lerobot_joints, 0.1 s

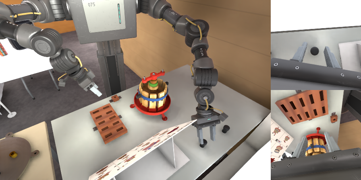R joints 101 32 -114 113 -47 12 -113, 458 -112 223, -11 41 -91, -97 -26 0, 50. L joints 76 26 -111 50 -33 -8 -63, 758 337 68, 53 0 -85, 0 -100 0, 50. Torso joints 787. Base. Camera 1011 -44 669, -74 16 -65, 24 97 -3
{"right_j1.pos": 100.8, "right_j2.pos": 31.7, "right_j3.pos": -113.7, "right_j4.pos": 113.3, "right_j5.pos": -47.1, "right_j6.pos": 11.7, "right_j7.pos": -112.5, "right_grip.pos": 46, "left_j1.pos": 76.4, "left_j2.pos": 26.2, "left_j3.pos": -110.7, "left_j4.pos": 49.7, "left_j5.pos": -33.4, "left_j6.pos": -8.0, "left_j7.pos": -62.9, "left_grip.pos": 45, "t1.pos": 786.6, "forward.pos": 0.0, "left.pos": 0.0, "turn_left.pos": 0.0}

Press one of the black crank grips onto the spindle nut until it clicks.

{"right_j1.pos": 100.7, "right_j2.pos": 31.8, "right_j3.pos": -113.7, "right_j4.pos": 113.3, "right_j5.pos": -47.0, "right_j6.pos": 11.7, "right_j7.pos": -112.6, "right_grip.pos": 46, "left_j1.pos": 76.4, "left_j2.pos": 26.2, "left_j3.pos": -110.7, "left_j4.pos": 49.9, "left_j5.pos": -33.3, "left_j6.pos": -8.2, "left_j7.pos": -62.8, "left_grip.pos": 45, "t1.pos": 786.5, "forward.pos": -0.1, "left.pos": 0.0, "turn_left.pos": 0.0}
